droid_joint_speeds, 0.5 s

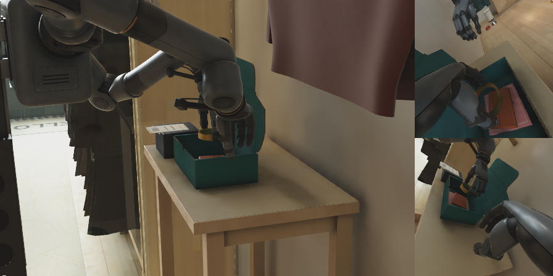R joints 83 127 -108 132 151 -32 -78, 385 -327 144, 15 21 -97, 58 77 26, 33, tips 17 22 123, 26 71 124, 6 71 124, -15 71 121. L joints 30 21 -42 117 54 -82 -18, 439 -71 111, 0 -2 -100, -7 100 -2, 68, tips 17 -3 123, 27 -84 125, 6 -91 125, -16 -81 121. Torso joints 657. Base. Camera -123 -1494 511, 35 90 -26, 93 -37 -3

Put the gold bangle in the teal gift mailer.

[0.00, 0.00, 0.00, 0.00, 0.00, 0.00, 0.00, 0.66, 0.000, 0.000, 0.000, 0.000, 0.000, 0.000, 0.000, 0.000, 0.000, 0.000, 0.000, 0.000, -0.03, 0.00, -0.03, -0.03, -0.02, 0.05, -0.03, 0.44, 0.000, 0.000, 0.000, 0.000, 0.000, 0.000, 0.000, 0.000, 0.000, 0.000, 0.000, 0.000, 0.000, 0.000, 0.000, 0.000]
